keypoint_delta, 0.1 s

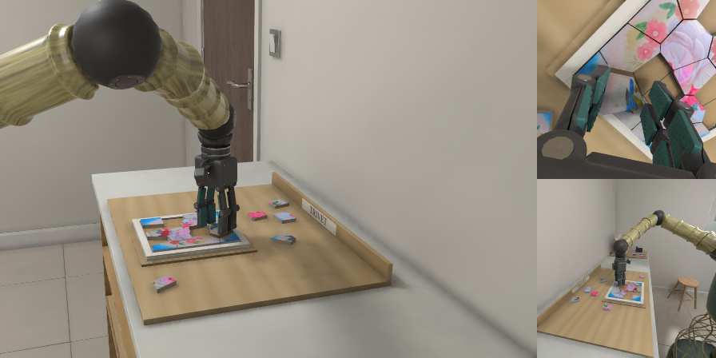R -107 480 1249, 0 100 0, -79 0 61, 49. Camera 1342, 0 29 96, 100 -2 0

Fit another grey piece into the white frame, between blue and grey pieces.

R500501498495501502502500496
